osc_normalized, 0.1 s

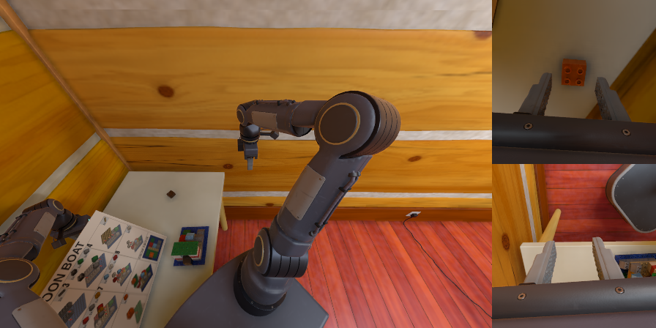R 362 -379 1034, 0 0 -100, -78 63 0, 43. L 675 266 791, 0 0 -100, 33 94 0, 52. Base. Camera 32 -54 1524, 50 -46 -73, -68 -74 0

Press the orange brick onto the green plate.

[0.000, 0.000, 0.000, 0.000, 0.000, 0.000, 0.21, -0.001, -0.001, -0.046, 0.000, 0.000, 0.000, 0.05, 0.000, 0.000, 0.000]
